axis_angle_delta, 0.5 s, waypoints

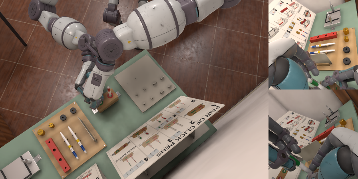R 879 24 874, 66 71 -25, 73 -68 0, 0, tips 22 44 153, 24 69 155, 9 55 79. L 882 34 942, -1 -1 -100, -98 19 1, 24, tips 21 -36 153, 33 -80 155, 9 -80 155. Base. Camera 1156 226 1838, -34 -5 -94, -17 99 0

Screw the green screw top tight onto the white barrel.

right position: 0.0 0.0 -0.1; gripper: 0.0; thumb: 0.1 0.7 -0.2; index: 0.1 -0.7 -0.2; middle: 0.0 -0.1 0.1
left position: 0.3 -0.3 0.1; rotation: 0.01 0.00 1.00 55.3; gripper: 2.4; thumb: 0.0 0.0 0.0; index: 0.0 -0.1 0.0
base: 0.0 0.0 0.0
